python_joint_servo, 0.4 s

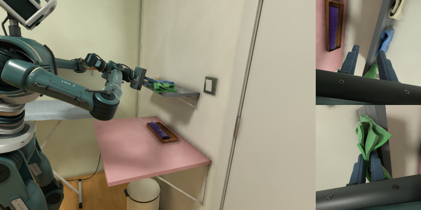R joints 67 21 -66 103 1 -81 -23, 621 -52 357, 96 0 -27, -27 -1 -96, 11. L joints 79 49 -74 133 29 -89 -12, 506 160 355, 88 0 -47, 47 0 88, 36. Torso joints 479. Base. Camera 244 -926 490, 41 88 -26, 91 -40 7
right.servo_j([1.162, 0.364, -1.153, 1.795, 0.021, -1.411, -0.403])
right.gripper.move(0.011)
left.servo_j([1.382, 0.855, -1.293, 2.318, 0.502, -1.546, -0.215])
left.gripper.move(0.036)
torso.move(0.479)
base.move(0.000, 0.000, 0.000)

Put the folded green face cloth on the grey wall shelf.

right.servo_j([1.144, 0.366, -1.161, 1.795, 0.017, -1.410, -0.401])
right.gripper.move(0.009)
